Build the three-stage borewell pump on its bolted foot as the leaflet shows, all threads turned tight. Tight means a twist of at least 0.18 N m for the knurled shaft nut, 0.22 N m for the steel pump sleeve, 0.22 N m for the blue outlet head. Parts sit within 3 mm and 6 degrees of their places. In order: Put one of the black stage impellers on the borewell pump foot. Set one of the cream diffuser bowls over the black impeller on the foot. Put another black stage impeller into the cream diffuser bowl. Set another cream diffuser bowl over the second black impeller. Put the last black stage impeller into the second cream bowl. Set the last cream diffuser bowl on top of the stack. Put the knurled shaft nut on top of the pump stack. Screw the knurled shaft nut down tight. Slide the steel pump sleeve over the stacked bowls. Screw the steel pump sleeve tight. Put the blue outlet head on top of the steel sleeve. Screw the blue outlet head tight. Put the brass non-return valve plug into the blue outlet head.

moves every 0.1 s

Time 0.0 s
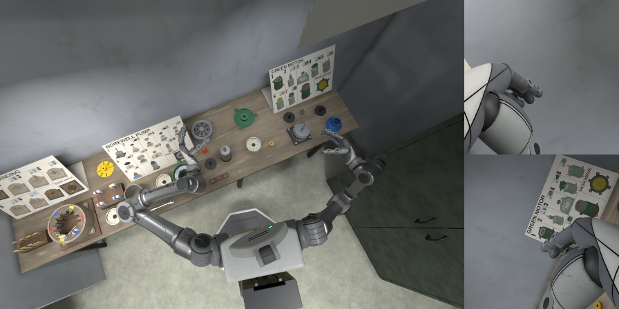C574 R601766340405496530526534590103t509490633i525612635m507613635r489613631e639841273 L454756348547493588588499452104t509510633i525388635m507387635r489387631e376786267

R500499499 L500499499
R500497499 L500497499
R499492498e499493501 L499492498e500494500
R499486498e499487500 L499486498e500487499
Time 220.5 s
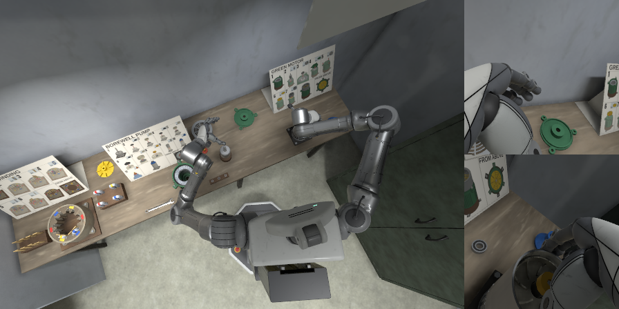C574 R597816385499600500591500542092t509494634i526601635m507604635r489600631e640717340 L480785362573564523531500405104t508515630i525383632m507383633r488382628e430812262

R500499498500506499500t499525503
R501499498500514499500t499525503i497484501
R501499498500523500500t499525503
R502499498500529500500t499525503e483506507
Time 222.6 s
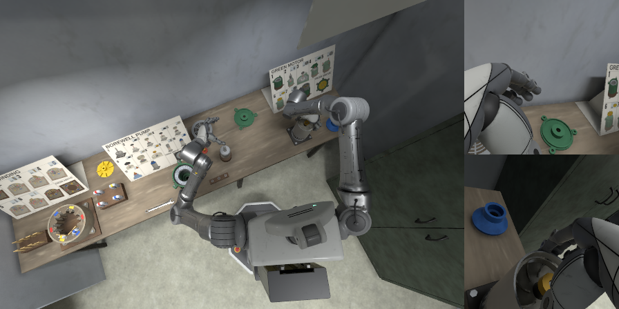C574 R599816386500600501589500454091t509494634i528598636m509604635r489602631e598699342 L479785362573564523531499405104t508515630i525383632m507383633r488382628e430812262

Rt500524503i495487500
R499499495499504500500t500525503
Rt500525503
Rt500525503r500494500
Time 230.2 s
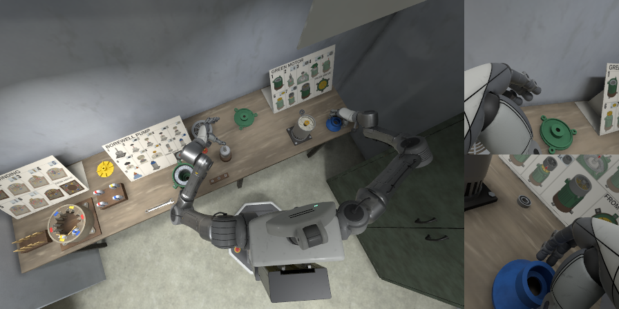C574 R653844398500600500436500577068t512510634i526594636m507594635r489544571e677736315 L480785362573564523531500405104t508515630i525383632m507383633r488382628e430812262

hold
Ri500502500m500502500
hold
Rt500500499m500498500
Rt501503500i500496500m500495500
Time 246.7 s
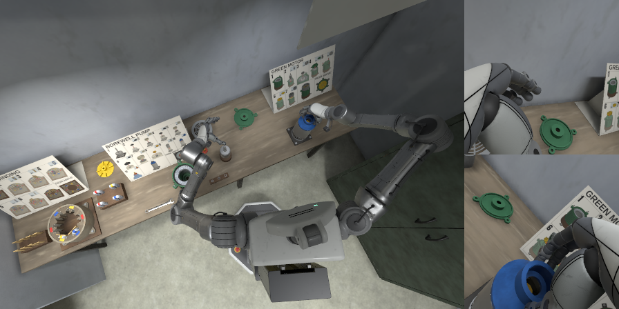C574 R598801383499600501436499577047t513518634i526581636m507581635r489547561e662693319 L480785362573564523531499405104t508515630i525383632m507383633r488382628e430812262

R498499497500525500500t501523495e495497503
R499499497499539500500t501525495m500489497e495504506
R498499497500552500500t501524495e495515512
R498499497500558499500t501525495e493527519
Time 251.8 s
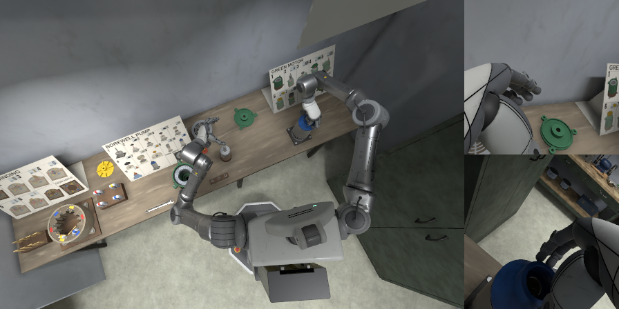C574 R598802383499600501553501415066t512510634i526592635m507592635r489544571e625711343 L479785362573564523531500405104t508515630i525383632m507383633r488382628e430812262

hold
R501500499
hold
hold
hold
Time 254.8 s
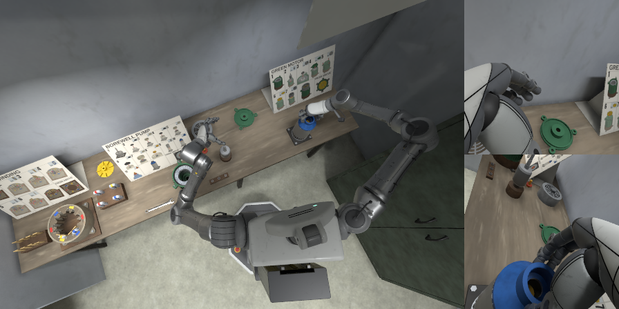C574 R597802383500600499402501519047t513516634i526579635m507581636r489545562e665708323 L479785362573564523531499405104t508515630i525383632m507383633r488382628e430812262

R502500497501556501500t500522496
R502500496501544501500t500522496r500501499
R502500496501531500500t500522496r500501499
R502499496500524499500t500521496i498486497m500485495
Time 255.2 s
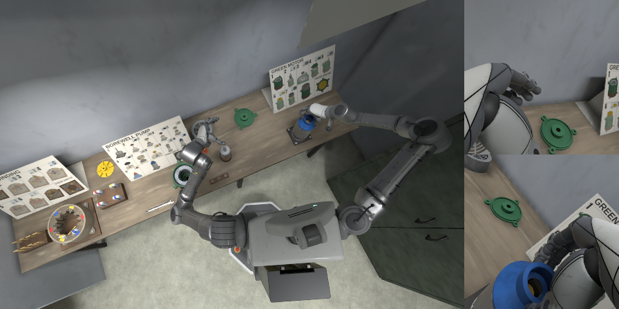C574 R597802383499600500429499570047t513517634i526579636m507581636r489546560e665698318 L479785362573564523531499405104t508515630i525383632m507383633r488382628e430812262

R501499497500523500500t500521496e486483503
R501499496500525500500t500521496e490490503
R502499496500537499500t500522496e492497505
R501499497500550499500t500521496e494508510
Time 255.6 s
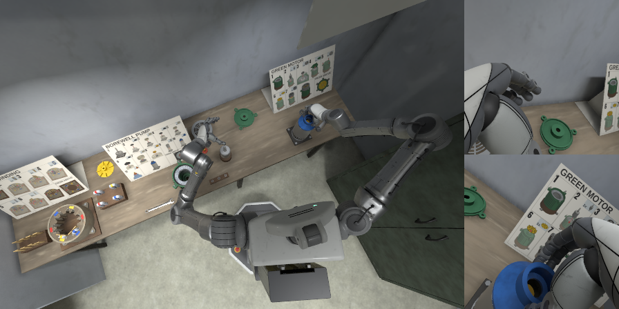C574 R597802384498600500468499595047t513517634i527579636m508581635r489546560e661693319 L480785362573564523531499405104t508515630i525383632m507383633r488382628e430812262

R502499496500557499500t500522496m499485496e491521517
R502500496500558498500t500522496e487528523
R501500496499558498500t500521496e473519528
R501500496499558499500t500522496e458508530
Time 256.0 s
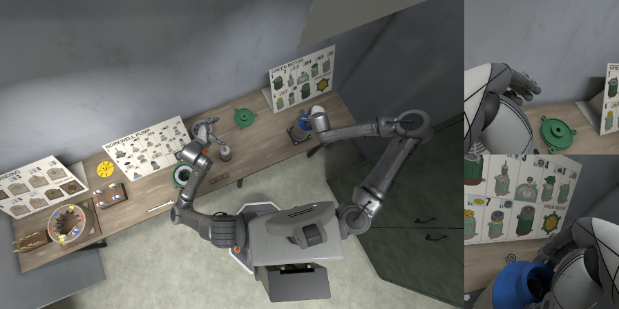C574 R598802384498600500549501587047t513517634i527579636m507581635r489546560e656701327 L479785362573564523531499405104t508515630i525383632m507383633r488382628e430812262

R501500496499558498500t500521496e451502529
R501500495499556498500t500522496e453503525
R500500495499546498500t500522496e463504518
R500499495499534499500t500522496e474504512
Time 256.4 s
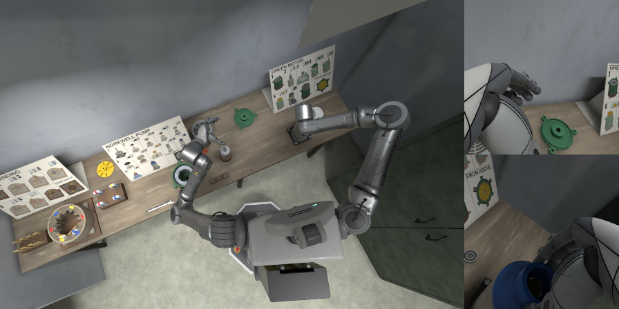C574 R598802384499600501594500533047t513516634i527579635m507581635r489546560e639702336 L479785362573564523531499405104t508515630i525383632m507383633r488382628e430812262

R500499495499518499500t500522496
Rt500522496
R500499496499501500500t500522496
Rt500522496
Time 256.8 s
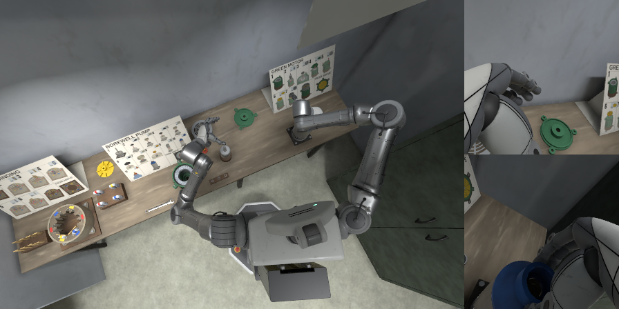C574 R598802384500600501598500522047t513516634i527579635m507581635r489546560e636702338 L480785362573564523531499405104t508515630i525383632m507383633r488382628e430812261

Rt499522496
Rt499517498i498490498m499489497
Rt500506499i499497499m500496499
R500499496500499500500t500499500i500501500m500501500
R500500496500498500500
Rt500499500
Rt500499500i499500500m500501500
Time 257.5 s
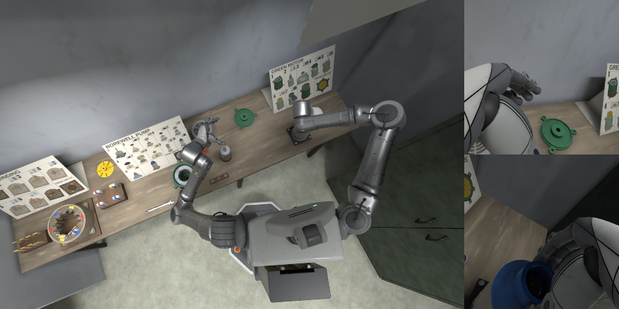C574 R598802383500600501597500523051t513515634i527582636m508583636r489546560e636703338 L479785362573564523531500405104t508515630i525383632m507383633r488382628e430812261

R500500498500497500500t500497500i499502500m500502500
R500499498500488500500t499494500i499508500m500508500r500499503
R500499498500475500500t499494500i499512500m499508500r500499506
R500499499500460500500t499497500r500499507
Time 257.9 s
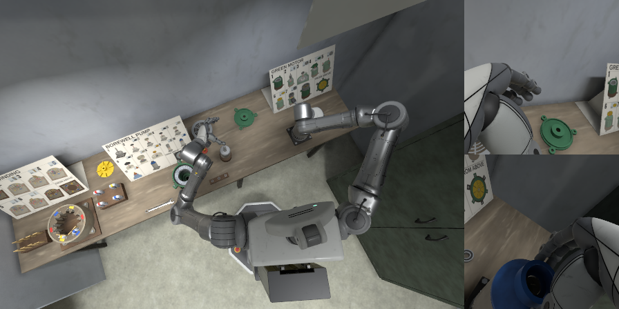C574 R598802383500600500592500540063t512510634i526589636m507589636r489545563e639702337 L479785362573564523531499405104t508515630i525383632m507383633r488382628e430812262

R501500498500448500500t500501500i499503500r500499506e536497482
R501499498500443500500t500501500r500499505
R500499497500442501500t500501500i500498500r500499504
R500499497500441501500
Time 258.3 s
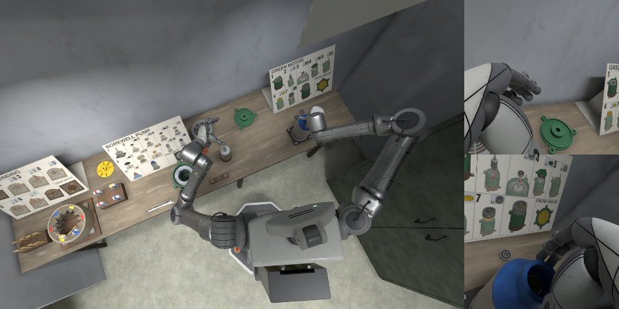C574 R597802383501600499539500592066t512510634i525592636m507592636r489544570e655702328 L479785362573564523531500405104t508515630i525383632m507383633r488382628e430812262

R501499498501440501500
R502499498501440502500
R502500498500441502500e525503478
R501499498500442501500
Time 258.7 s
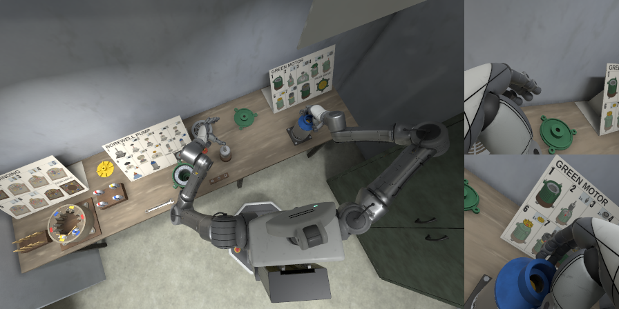C574 R598803382501600499456501590066t512510634i526592636m507592636r489544571e669704317 L480785362573564523531500405104t508515630i525383632m507383633r488382628e430812262

R499498500501445502500
R498495502502456502500e464467516
R500495502501469501500e478488513
R503499497499475500500e490504510
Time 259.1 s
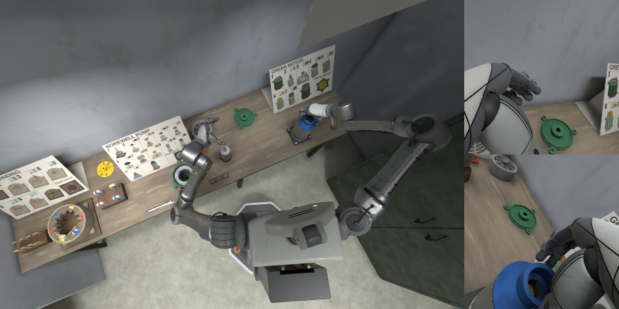C574 R597802383500600502412499547066t512510634i526592636m507592636r489544571e660694320 L479785362573564523531499405104t508515630i525383632m507383633r488382628e430812262

R505501496498477500500e494510510
R503500498499477500500e494513511
R500499499499467500500e493521515
R499499499500453500500e490534521
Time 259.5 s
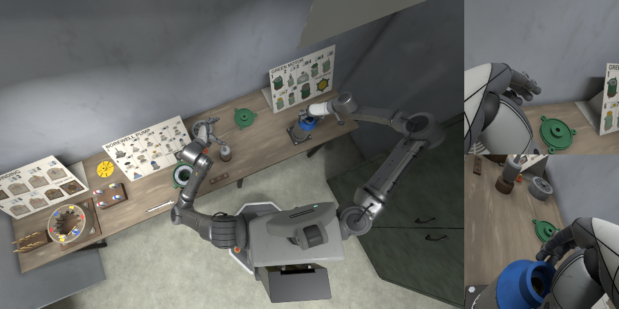C574 R598802382500600501401499510066t512510634i526592636m507592636r489544571e659699324 L480785362573564523531500405104t508515630i525383632m507383633r488382628e430812262

R500500500500445499500e485543526
R502500500499442499500e477545529
R502500500499442499500
R501500499499441499500
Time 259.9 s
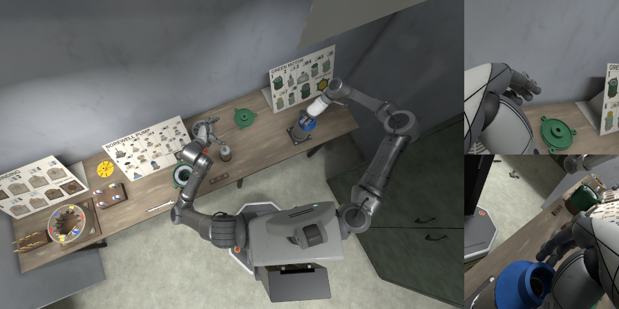C574 R599802382499600501424500435066t512510634i526592636m507592636r489544571e652714334 L480785362573564523531499405104t508515630i525383632m507383633r488382628e430812262

R499499499499441499500
R498498499500442498500
R499498500500442498500
R499498500500441498500
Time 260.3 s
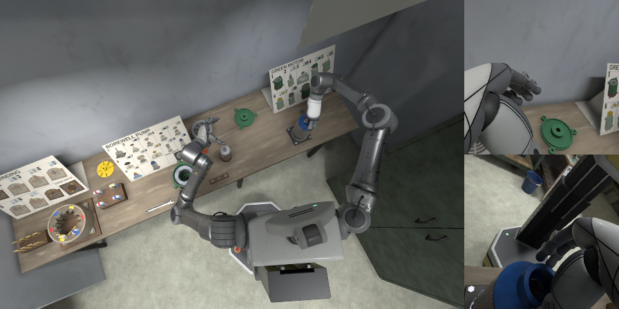C574 R598802383499600501497501400066t512510634i526592636m507592636r489544571e634716342 L479785362573564523531499405104t508515630i525383632m507383633r488382628e430812262

R500499499500449498500e466490508
R500498499500461498500
R500498499500477499500
R500499499500490499500
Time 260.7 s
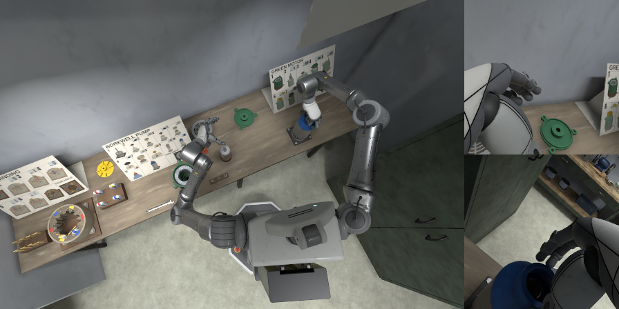C574 R598802383499600500551501414066t512510634i526592636m507592636r489544571e626711343 L479785362573564523531500405104t508515630i525383632m507383633r488382628e430812262

hold
hold
Rt500501500m500499500
Rt501504500i500497500m500496500
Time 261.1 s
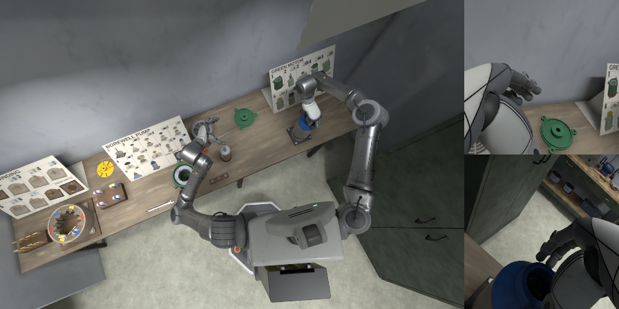C574 R598802383500600500553500415065t512510634i526592636m507591636r489544571e625711344 L479785362573564523531499405104t508515630i525383632m507383633r488382628e430812262

R501499499500501500500t501505500i500496500m500495500
R501499499t501505500i500496500m500495500
Rt501504500i500495500m500495500
Rt500499500i500495500m500494500
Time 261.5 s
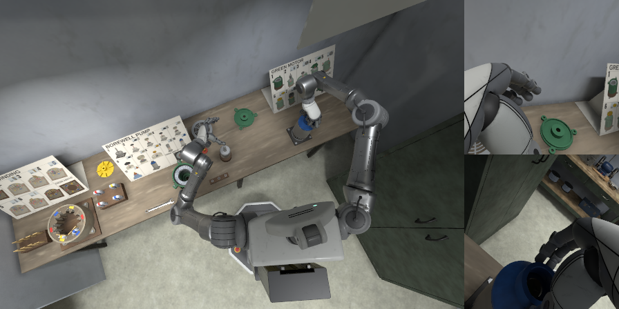C574 R598802383500600500552500415055t513514634i526586636m506585636r489544571e625711344 L479785362573564523531499405104t508515630i525383632m507383633r488382628e430812262

Rt500499500i500495500m500494500
R501499498500503500500i500495500m500494500
R501499498500512500500i500494500m500494500
R501500499500523501500i500494499m500500499
